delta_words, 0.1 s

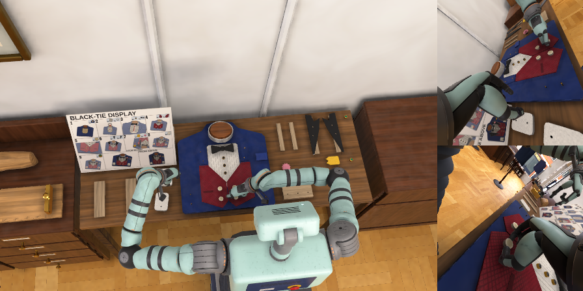R 134 1874 586, -7 100 2, -99 -7 -11, 7, tips 15 24 90, 15 52 92, 5 37 55. L -128 1760 619, 0 100 0, -72 0 -69, 21, tips 13 -16 105, 13 -62 106, 6 -36 62. Base. Camera 2761, 3 91 40, 100 -3 0

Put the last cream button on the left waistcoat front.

R down 2 tipaway 0 close 7t501503499i501496499m500500500 L right 0 open 1t500500500i500500500m500500500 B500500500
